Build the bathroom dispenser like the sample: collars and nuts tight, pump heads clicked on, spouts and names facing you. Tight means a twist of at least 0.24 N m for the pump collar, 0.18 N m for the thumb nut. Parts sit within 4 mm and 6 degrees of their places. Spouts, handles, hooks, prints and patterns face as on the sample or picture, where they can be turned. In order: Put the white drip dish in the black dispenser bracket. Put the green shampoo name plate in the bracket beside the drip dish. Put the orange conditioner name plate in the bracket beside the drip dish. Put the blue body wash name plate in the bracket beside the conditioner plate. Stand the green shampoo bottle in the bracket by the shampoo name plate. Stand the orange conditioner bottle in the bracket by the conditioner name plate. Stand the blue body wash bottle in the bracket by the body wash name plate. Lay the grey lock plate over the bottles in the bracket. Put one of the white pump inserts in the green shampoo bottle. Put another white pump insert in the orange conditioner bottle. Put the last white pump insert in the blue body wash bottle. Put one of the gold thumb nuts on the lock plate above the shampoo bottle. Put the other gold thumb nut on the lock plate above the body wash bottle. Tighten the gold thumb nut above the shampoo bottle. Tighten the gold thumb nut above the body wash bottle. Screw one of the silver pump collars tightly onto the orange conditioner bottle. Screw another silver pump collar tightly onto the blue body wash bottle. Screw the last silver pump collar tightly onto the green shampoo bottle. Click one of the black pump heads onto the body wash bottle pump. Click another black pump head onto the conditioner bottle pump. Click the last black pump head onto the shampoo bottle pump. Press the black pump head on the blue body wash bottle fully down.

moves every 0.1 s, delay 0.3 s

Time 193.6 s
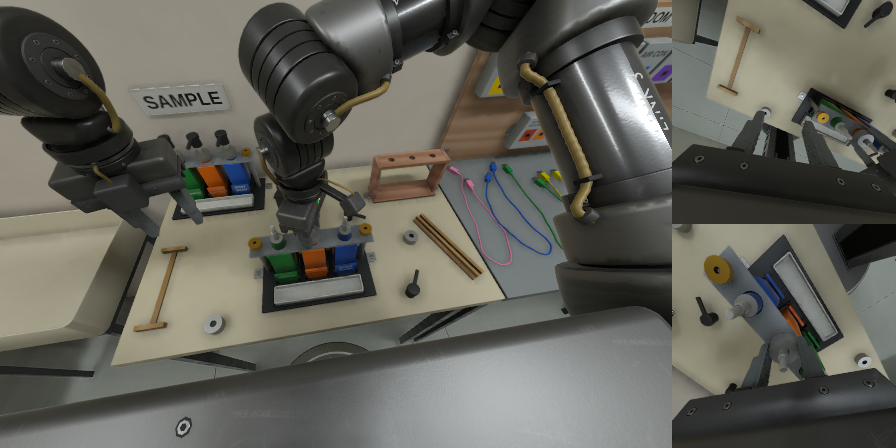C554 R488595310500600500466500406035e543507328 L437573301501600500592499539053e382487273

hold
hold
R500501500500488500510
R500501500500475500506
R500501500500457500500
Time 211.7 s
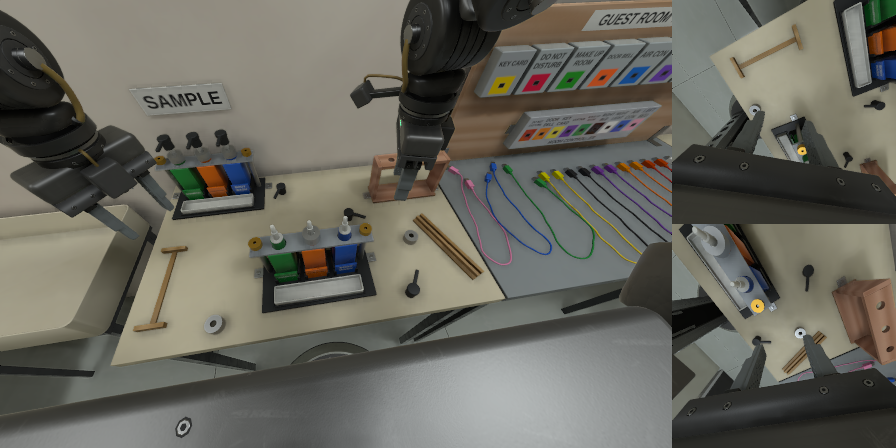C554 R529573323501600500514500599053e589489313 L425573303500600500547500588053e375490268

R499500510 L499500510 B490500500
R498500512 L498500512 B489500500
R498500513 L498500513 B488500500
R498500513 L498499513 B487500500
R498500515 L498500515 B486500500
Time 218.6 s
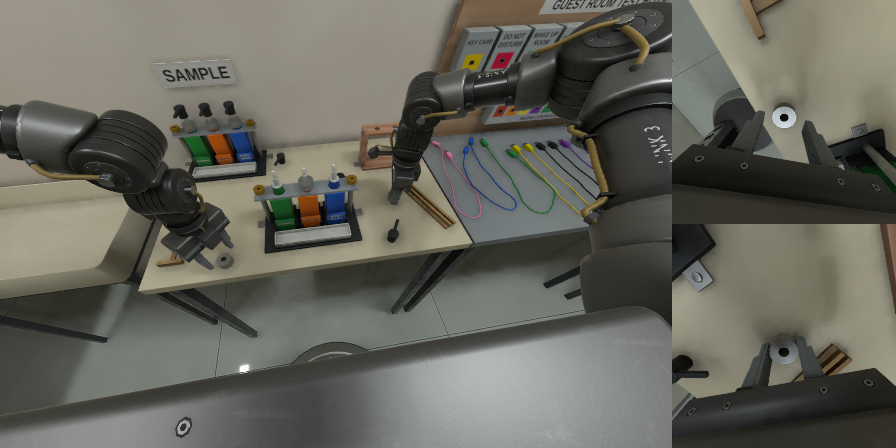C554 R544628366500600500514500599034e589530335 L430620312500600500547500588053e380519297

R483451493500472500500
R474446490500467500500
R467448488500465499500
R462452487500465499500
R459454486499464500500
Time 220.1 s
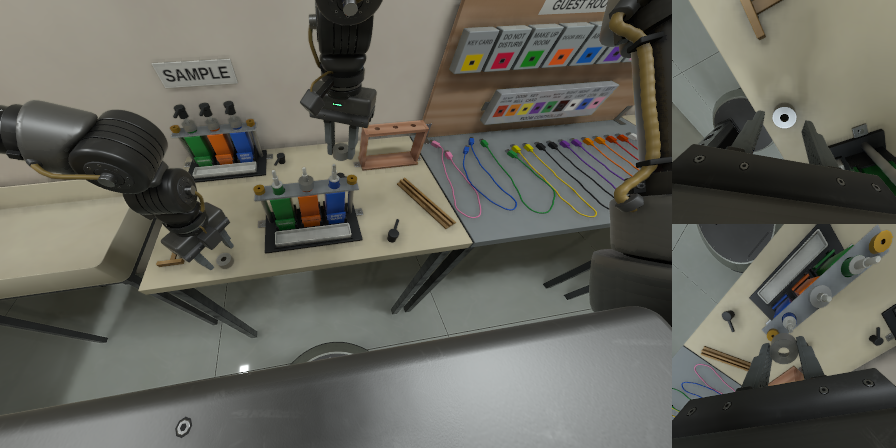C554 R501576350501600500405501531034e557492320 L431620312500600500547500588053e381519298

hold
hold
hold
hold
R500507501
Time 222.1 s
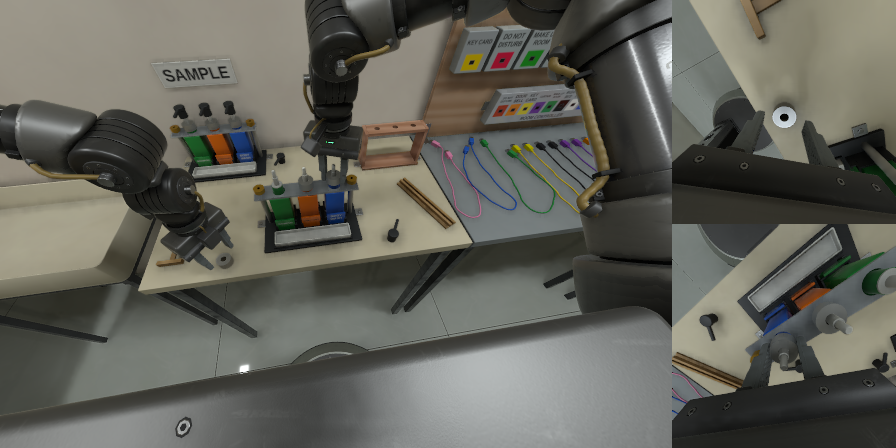C554 R499594350500600500403500524034e553502327 L430620312500600500547500588053e380519298

R500502500500541500500
R500502500500552500500
R500502500500560500500
R500502500500563500500 L500500500
R500502500500563500500e502509505
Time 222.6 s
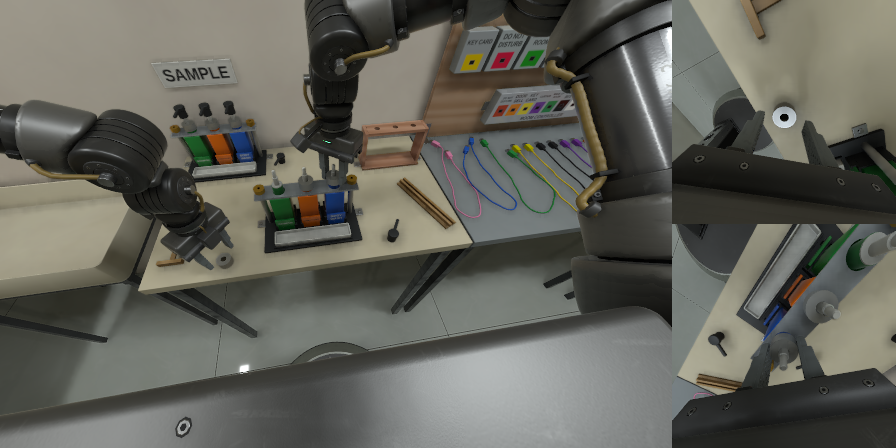C554 R499594350500600500418500557035e554503328 L430620312500600500547500588053e380519298

R500502500500562500500e500502501
R500502500500562500500
R500502500500562500500e499499500
R500502500500562500500
R500502500500563500500e498498499
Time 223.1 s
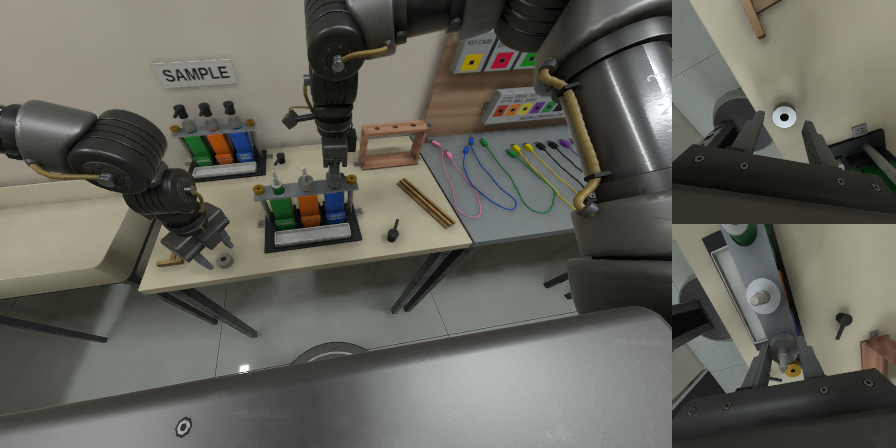C554 R499594350500600500504500600035e555507330 L430620312500600500547500588053e380519298

R500502500500562500500e499501500
R500502500499563500500e499501500
R500502500499563500500e499501500
R500502500500563500500
R500502500500562500500e499500500
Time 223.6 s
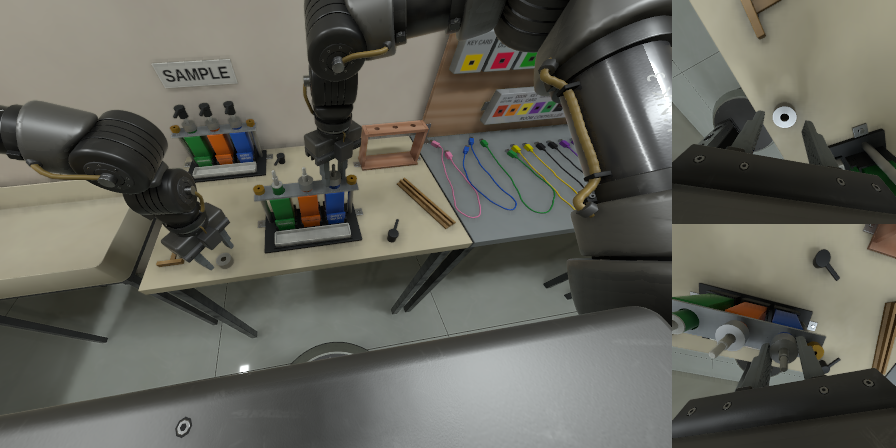C554 R499595350500600500587500550035e555507330 L430620312500600500547500588053e380519298

R500502500500562500500
R500502501500561500500e499499500
R500502501500559500500e500500500
R500502501500548500500
R500502500500533500500
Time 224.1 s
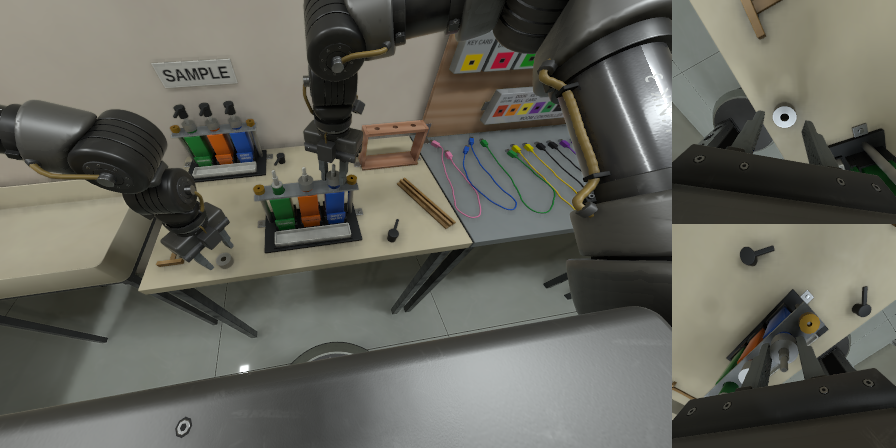C554 R499595350500600500588500453035e555508330 L430620312500600500547500588053e380519298

R500501500500524500500e500500500
R500501500500521500500e499495498
R500501500500521500500
R500501500500523500500
R500502500500536500500e501503501
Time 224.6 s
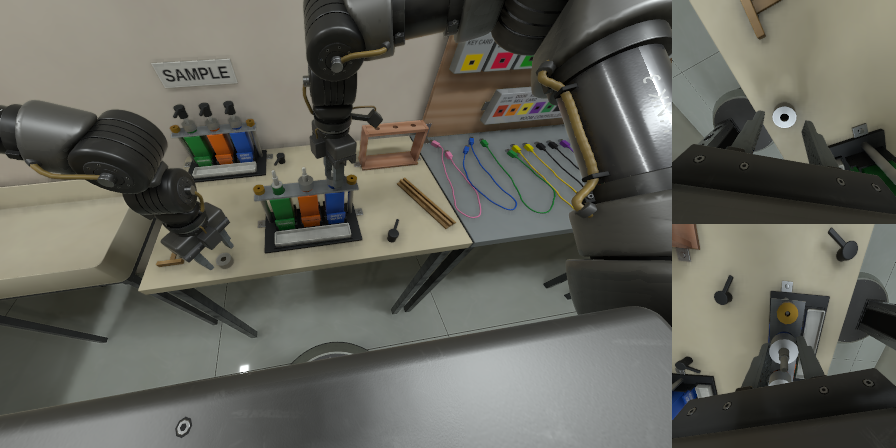C554 R499595350500600500542500409035e555508330 L430620312500600500547500588053e380519297

R500502500500550500500e500500499
R500502500500559500500
R500502500500561500500e500500500
R500502500500562500500e501501501
R500502500500560500500
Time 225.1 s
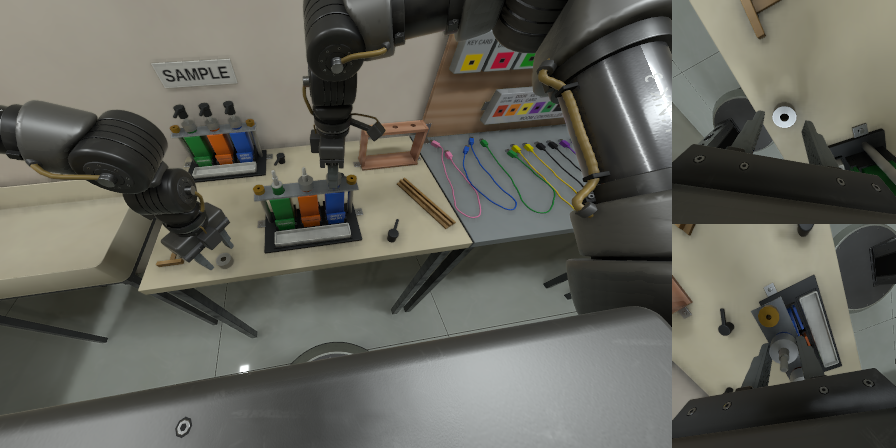C554 R499595350500600500486500401035e555508330 L430620312500600500547500588053e380519298

R500502500500551500500
R500502500500539501500
R500502500500522501500
R500501500500509500500
hold
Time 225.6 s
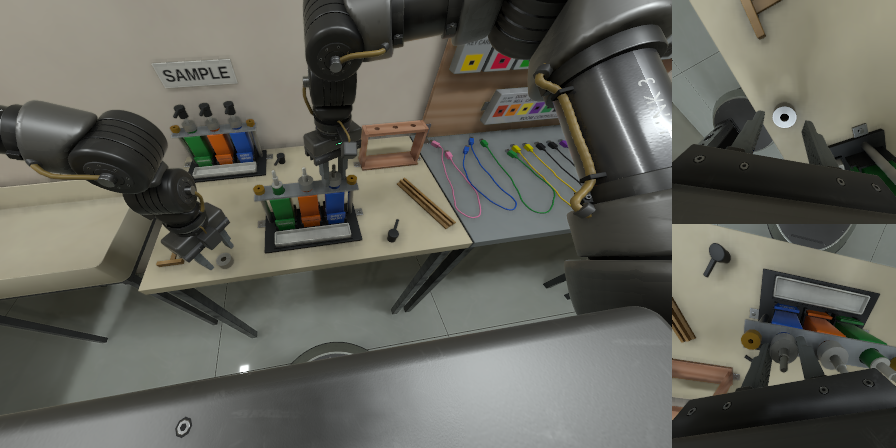C554 R499595350501600500413501452035e555510331 L430620312500600500547500588053e380519298

hold
hold
R500500500
hold
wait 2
R500501500500489500510e498491496
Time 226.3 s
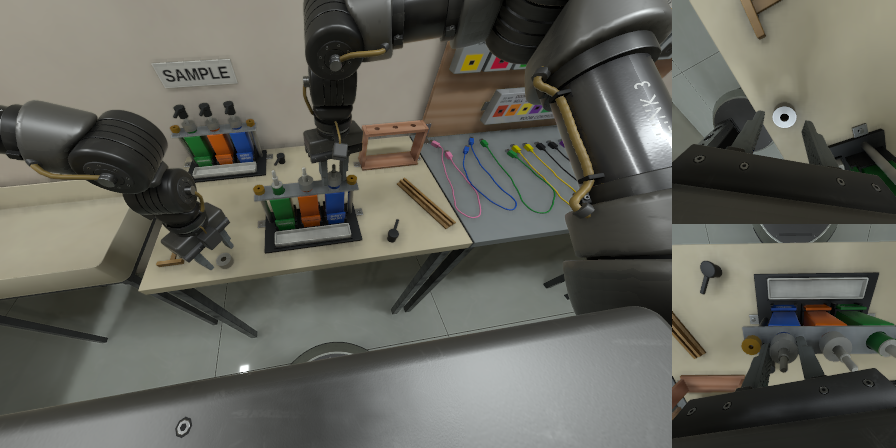C554 R499595350501600500407501464035e556511332 L430620312500600500547500588053e380519297

R500501500500476500506
R500501499500458500500e496485492
R500501499500447500500
R500500500500440500500
R500500500500438500500
R500500500500437500500
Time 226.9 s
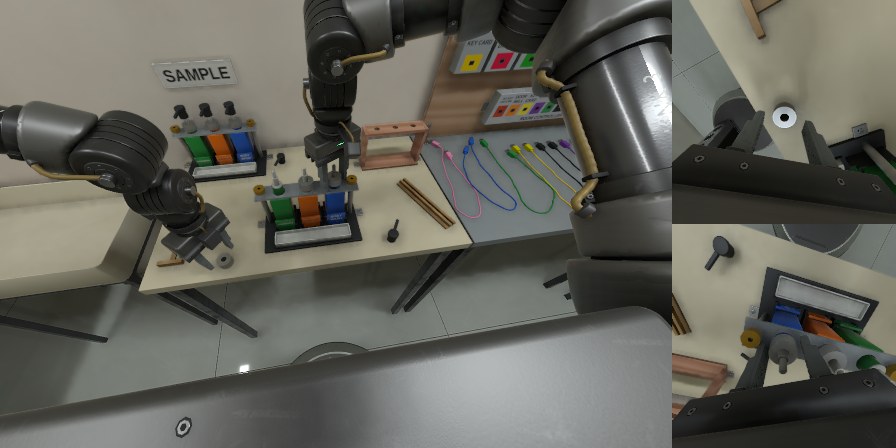C554 R499595349501600500426501432045e555508330 L431620312500600500547500588053e380519298

R500500500500437500500
R500500500500437500500
R500499500500438500500e495488492
R500499500500438500500
R500499500500438500500
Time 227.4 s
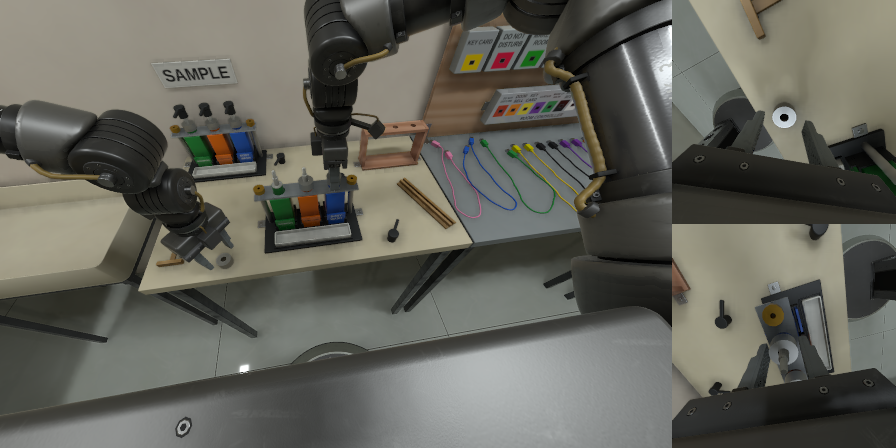C554 R499595350500600500519500402041e553503327 L431620312500600500547500588053e380519297

R500500500500437500500e493488491
R500500500500438500500
R500500500500437500500e499497498
R500500500500437500500
R501500500500437500500e503503502
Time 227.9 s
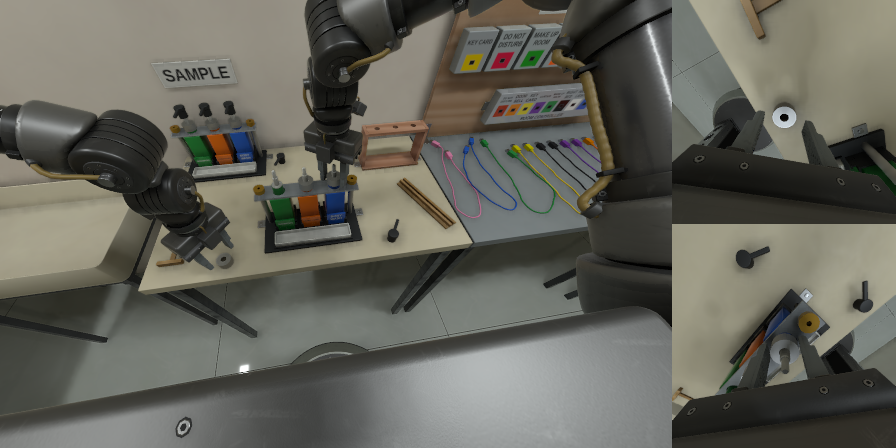C554 R499595350500600500594500465041e550498323 L430620312500600500547500588053e380519297

R501500501500437500500
R500500500500438500500e502501501
R500499500500437500500
R500500499500437500500e502501502
R500500500500438500500
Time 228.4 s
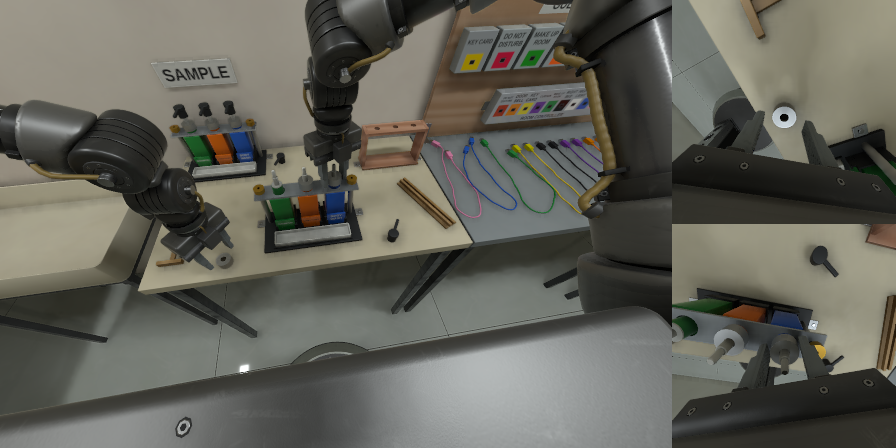C554 R499595350501600500578500562041e550497323 L430620312500600500547500588053e380519297

R500500500499437500500e502502502
R501500500500438500500
R500500499500437500500e502502501
R500500500500437500500e502502501
R499500500499438500500
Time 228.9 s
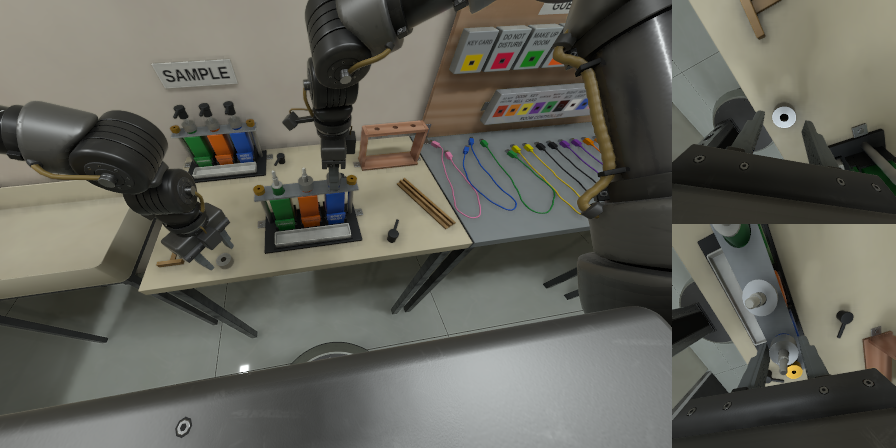C554 R499595350501600500487500599041e549496322 L430620312500600500547500588053e380519298

R500500501500440500500
R500500500500449500500
R500499499500464500492
R500499499500490500500
R501500500500515500500
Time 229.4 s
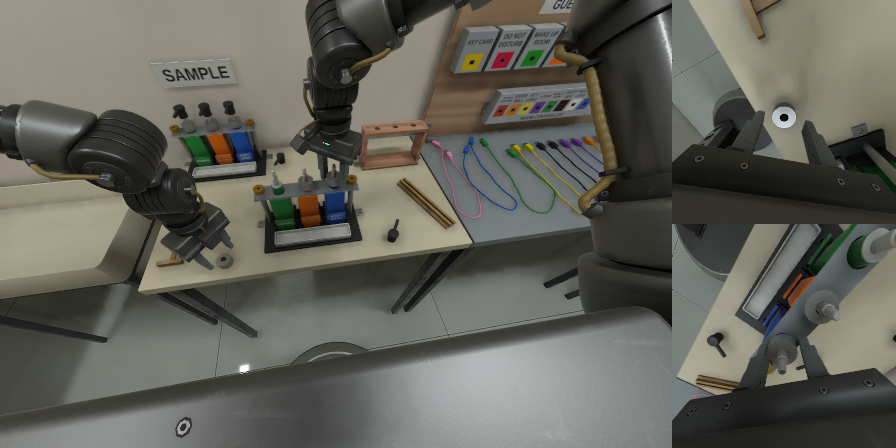C554 R499595350500600500409500542041e549496322 L430620312500600500547500588053e380519297

R501501500500539500500
R501501500500554500500
R500501500500563500500
R500501500500564500500
R500501500500564500500
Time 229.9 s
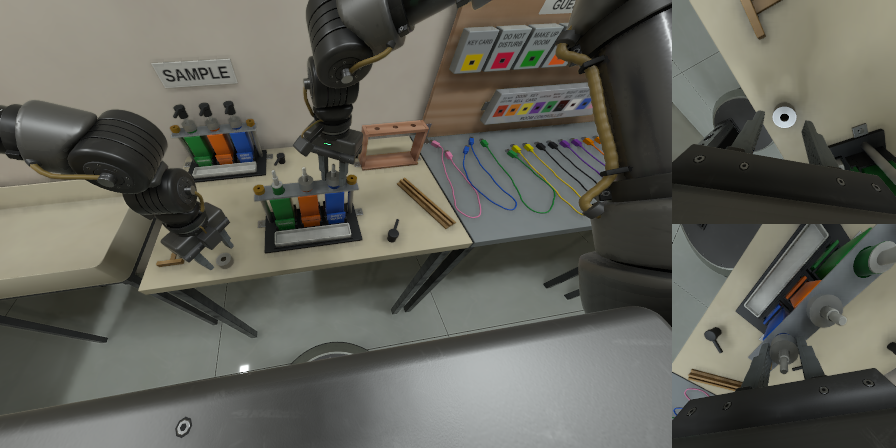C554 R499595350500600500414500551035e549495322 L431620312500600500547500588053e380519298

R500501500500563500500
R500501500499564500500
R500501500499563500500
R500501499500564500500
R500501499500560500500
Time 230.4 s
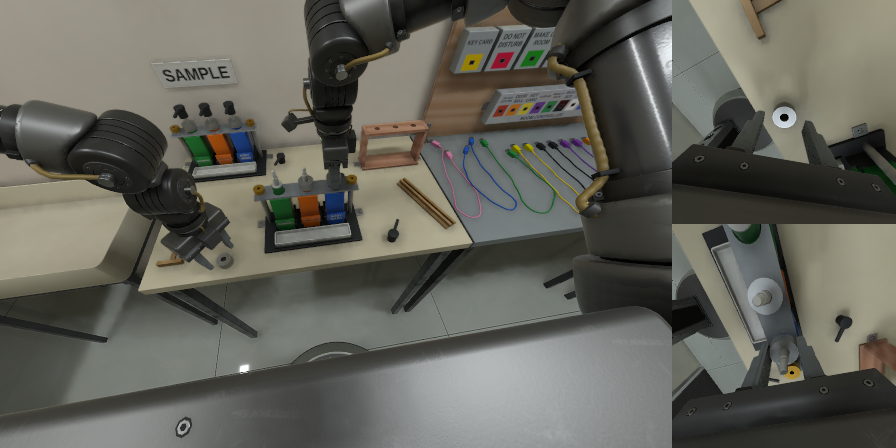C554 R499595350501600500500500600035e552501326 L430620312500600500547500588053e380519297

R500501499500548500500e503508505
R500501500500534500500
R499501500500524500500
R499501500500521501500
R500501500500521501500
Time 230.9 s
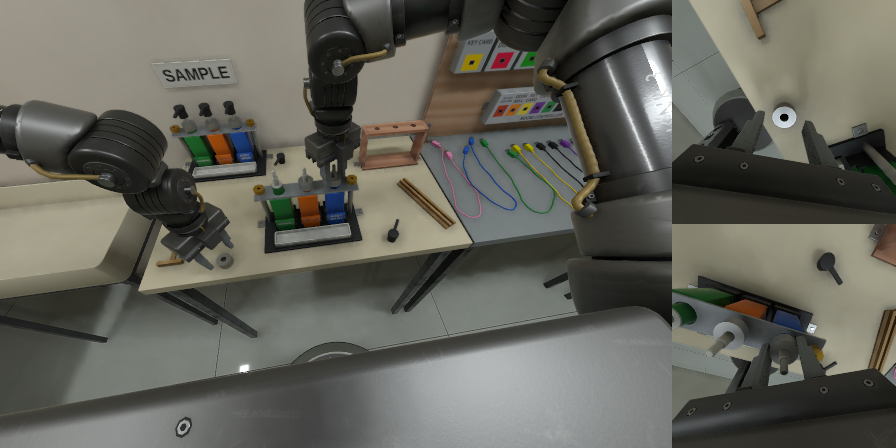C554 R499596350501600500580499560035e555507330 L430620312500600500547500588053e380519297

R500501500500524500500e501502501
R499501500499536500500e499498498
R499501500500551500500
R500501500500560500500e500499499
R500501500500563500500
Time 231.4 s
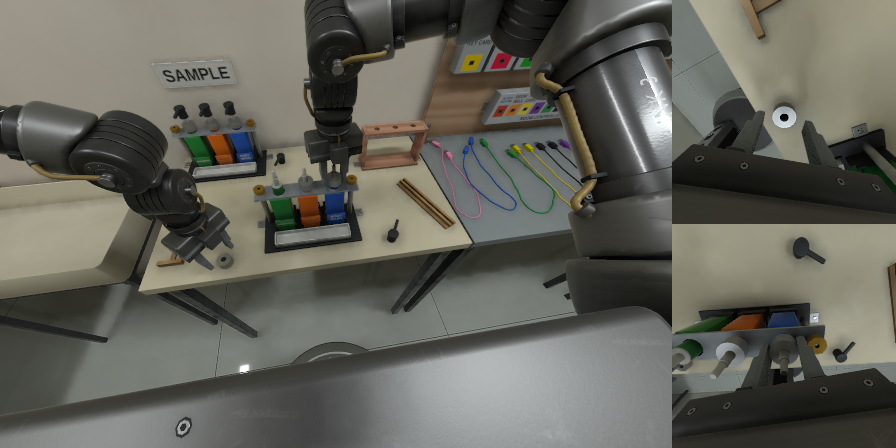C554 R499596350501600500597499526035e555509331 L430620312500600500547500588053e380519298

R500501500500563500500e500499500
R500501500500563500500e501500500
R499501500500563500500e499496498
R499501500500564500500e500500500
R499501500500564500500e501502501
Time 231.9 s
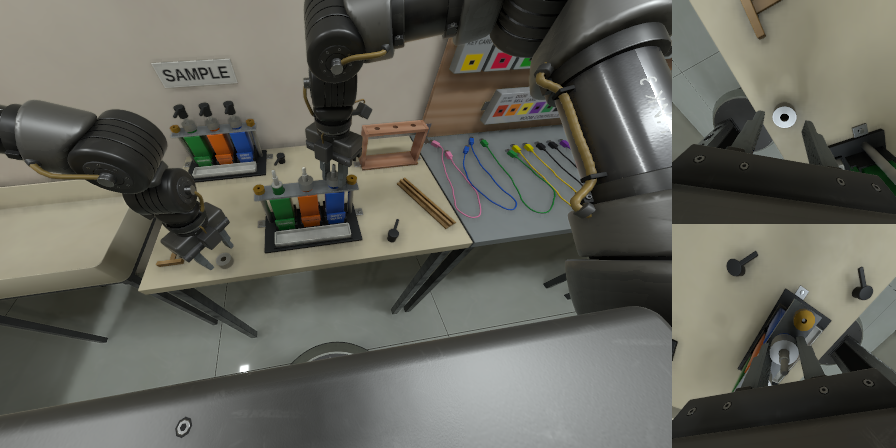C554 R499596350501600500575500434035e555509331 L430620312500600500547500588053e380519297

R500501500500563500500e501500500
R500501500500564500500
R500501500500564500500e501499500
R500501500500564500500
R500501500500561500500e502504502
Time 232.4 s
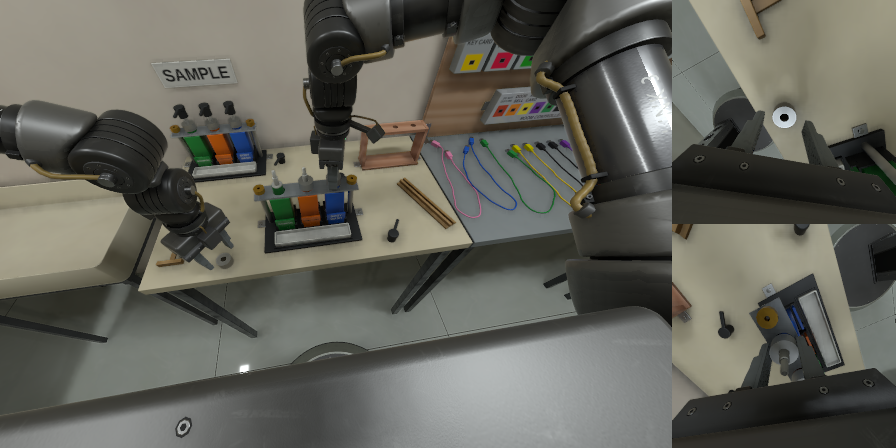C554 R499596350501600500482500402035e555508330 L430620312500600500547500588053e380519297

R500501500500552500500
R500501500500539500500
R500501500500523500500
hold
hold
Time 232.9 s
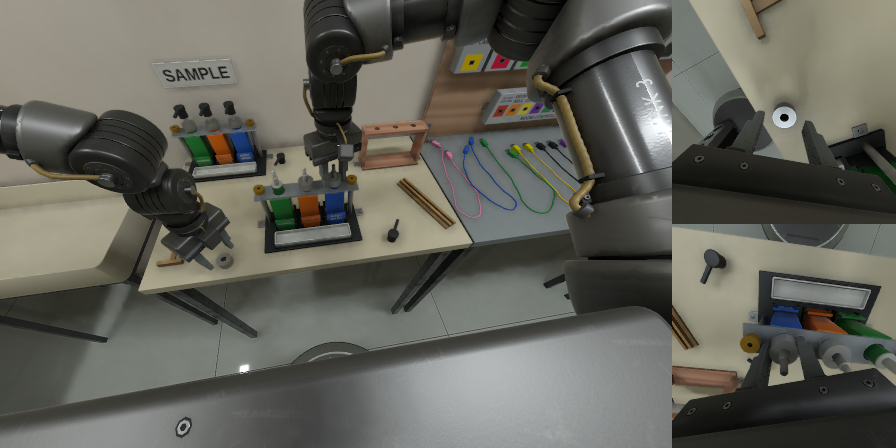C554 R499596350501600500409501458035e555510331 L431620312500600500547500588053e380519298

hold
R500501500500488500506
R500501500500474500500
R500501500500457500500e498491496
R500500500500446500500
